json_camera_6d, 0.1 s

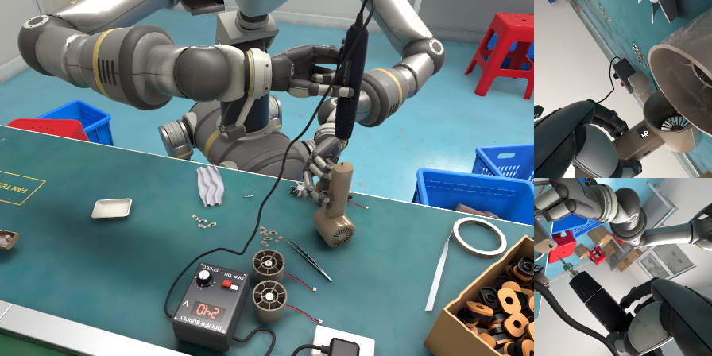R 114 -126 553, 91 26 -33, 41 -46 79, 12, tips 13 24 106, 19 63 106, 5 33 54, -13 58 102, -23 57 92. L 121 33 683, 40 73 -55, 91 -25 33, 26, tips 13 -19 105, 20 -57 106, 6 -58 105, -8 -36 47, -18 -35 43. Camera 1316, 2 -76 -65
{"right": {"position": [0.114, -0.126, 0.553], "rotation": [-0.058, 0.849, 0.525, 0.414, -0.458, 0.786], "gripper": 0.012, "thumb": [0.013, 0.024, 0.106], "index": [0.019, 0.063, 0.106], "middle": [0.005, 0.033, 0.054], "ring": [-0.013, 0.058, 0.102], "little": [-0.023, 0.057, 0.092]}, "left": {"position": [0.121, 0.033, 0.683], "rotation": [-0.107, 0.636, 0.764, 0.910, -0.247, 0.333], "gripper": 0.026, "thumb": [0.013, -0.019, 0.105], "index": [0.020, -0.057, 0.106], "middle": [0.006, -0.058, 0.105], "ring": [-0.008, -0.036, 0.047], "little": [-0.018, -0.035, 0.043]}}

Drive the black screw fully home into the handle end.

{"right": {"position": [0.120, -0.125, 0.557], "rotation": [-0.058, 0.849, 0.525, 0.417, -0.458, 0.785], "gripper": 0.000, "thumb": [0.010, 0.054, 0.093], "index": [0.018, 0.049, 0.103], "middle": [0.005, 0.034, 0.054], "ring": [-0.011, 0.047, 0.098], "little": [-0.023, 0.056, 0.092]}, "left": {"position": [0.121, 0.033, 0.683], "rotation": [-0.107, 0.637, 0.764, 0.910, -0.247, 0.333], "gripper": 0.012, "thumb": [0.016, -0.047, 0.096], "index": [0.018, -0.041, 0.100], "middle": [0.005, -0.045, 0.101], "ring": [-0.009, -0.035, 0.047], "little": [-0.018, -0.035, 0.043]}}
